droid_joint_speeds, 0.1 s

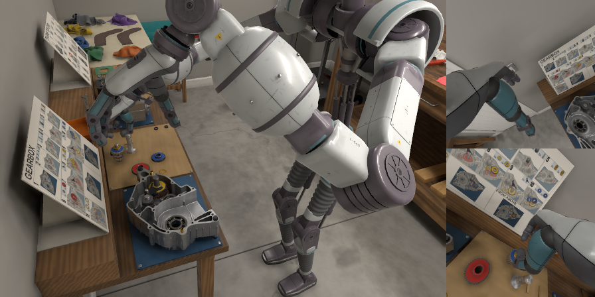R joints 55 43 -56 94 33 -64 45, 772 -233 140, 6 -2 -100, 100 2 6, 11, tips 24 36 133, 26 80 135, 9 54 92. L joints 75 46 -36 100 54 -100 33, 729 302 520, 0 0 -100, -100 0 0, 119, tips 22 14 152, 30 -130 154, 6 -130 154. Torso joints 568. Base. Camera 773 870 895, -29 -74 -61, -94 35 3

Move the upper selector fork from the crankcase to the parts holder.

[0.04, -0.23, -0.06, 0.15, -0.08, -0.19, 0.05, 0.92, -0.010, -0.016, 0.008, 0.001, 0.005, 0.010, 0.000, 0.000, 0.000, 0.03, 0.00, 0.01, 0.02, 0.00, -0.02, 0.01, 0.00, 0.000, 0.000, 0.000, 0.000, 0.000, 0.000, 0.000, 0.000, 0.000, -0.006, 0.000, 0.000, 0.00]
